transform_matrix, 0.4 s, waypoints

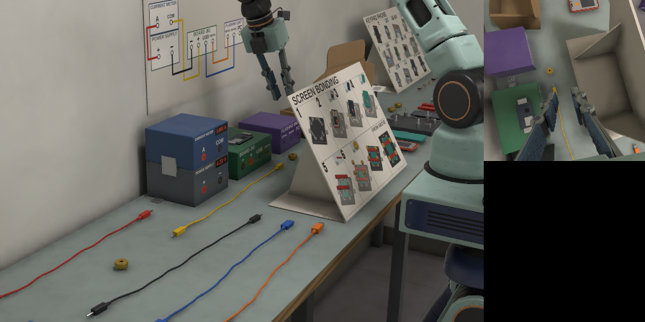R 538 -232 215, -17 -30 -94, -98 0 18, 27. Base. Camera -245 1341 659, 47 -82 -34, -87 -50 0
matrix: 0.050 -0.983 -0.175 0.538 -0.953 0.005 -0.303 -0.232 0.298 0.182 -0.937 0.215; gripper: 0.027
base: 0.000 0.000 0.000

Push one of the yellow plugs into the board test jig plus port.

matrix: -0.001 -1.000 0.000 0.554 -0.998 0.001 -0.067 -0.244 0.067 0.000 -0.998 0.056
